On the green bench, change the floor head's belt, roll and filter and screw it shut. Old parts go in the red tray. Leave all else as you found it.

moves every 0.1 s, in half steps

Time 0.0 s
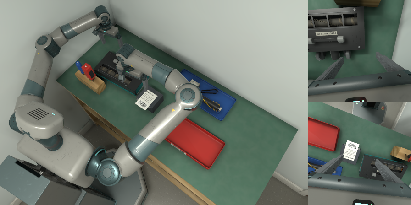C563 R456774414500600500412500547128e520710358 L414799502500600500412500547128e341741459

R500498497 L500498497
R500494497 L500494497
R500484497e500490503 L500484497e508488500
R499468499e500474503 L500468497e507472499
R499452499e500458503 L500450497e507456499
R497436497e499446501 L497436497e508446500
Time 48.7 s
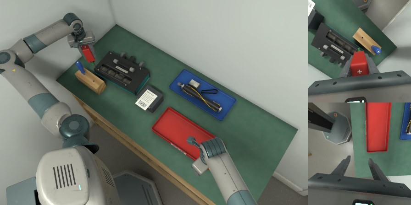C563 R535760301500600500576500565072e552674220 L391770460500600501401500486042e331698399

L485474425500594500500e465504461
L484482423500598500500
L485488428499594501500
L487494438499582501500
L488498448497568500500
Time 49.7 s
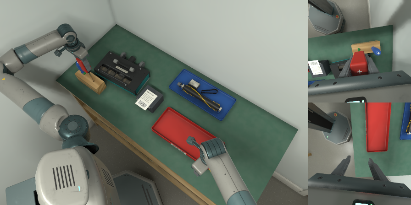C563 R535760301500600500576500565072e552674220 L387770443500600499422501562042e322698388

hold
L499508499e500510503
L499518499503498500500e500514503
L499526499
L499530499
L499536499
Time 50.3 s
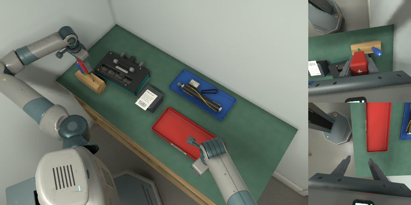C563 R535760301500600500576500565072e552674220 L387774443500600500421500562042e322700388

L499544496
L500556497
L499564496
L499560496e508516511
L499548499e507514510
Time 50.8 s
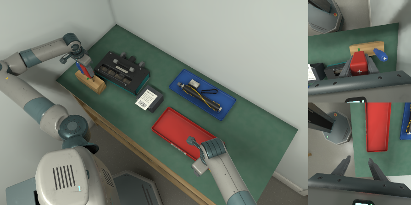C563 R535760301500600500576500565072e552674220 L387785443500600500421500562042e322702389

L499528499e507512510
Le501508504
L497500497501500501500
hold
hold
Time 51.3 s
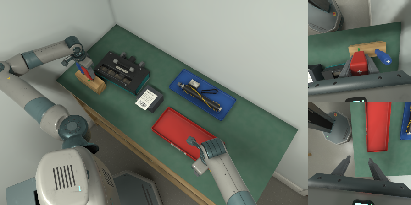C563 R535760301500600500576500565072e552674220 L387789443500600501421500562042e322704390

hold
L497498497500500500528
hold
hold
L500498497
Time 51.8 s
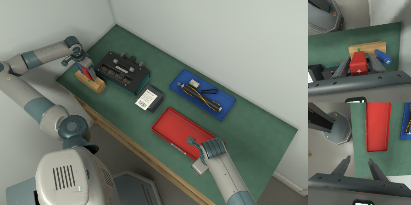C563 R535760301500600500576500565072e552674220 L387789443501600500421500562070e322704390

L500486497
L500466497
L500432497
L500394497e500476494
L501374499500504500500e503472497
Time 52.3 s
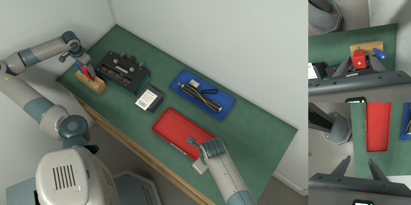C563 R535760301500600500576500565072e552674220 L387778443500600501421500562070e322701389

L507372501500510500500e507476504
L528394514500528500500e525482529
L558428530500554500500e546498559
L587460549499582501475e571508587
L607482561500602503500e589520603
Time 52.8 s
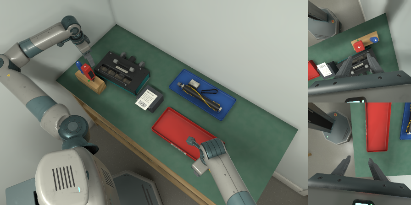C563 R535760301500600500576500565072e552674220 L397761449500600500445500583045e327699395

L618496566501612501500
L622502568501616501500
L622516565501616499500
L619534565501614499500
L608566559501604499500
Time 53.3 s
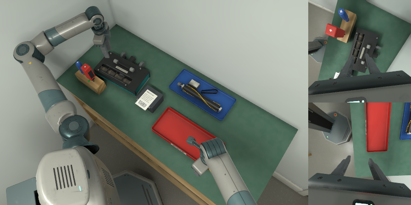C563 R535760301500600500576500565072e552674220 L421765463500600500521500598045e348703414

L591600551503588500500
L565622535503564500500
L537626520503540500500
L515610507
L504584501
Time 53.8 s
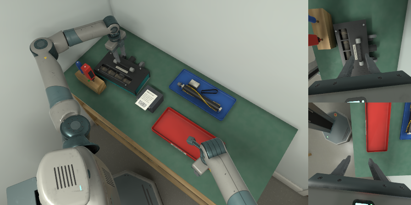C563 R535760301500600500576500565072e552674220 L432788469499600500555500584045e361707423

L499554499
L499526499
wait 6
L499496499
hold
hold
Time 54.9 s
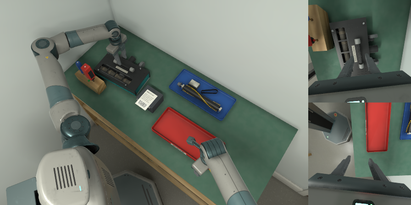C563 R535760301500600500576500565072e552674220 L432793469500600501555500584045e362708423

L500514497
L501532496499500499500
L503554494
L501564496
L501560496
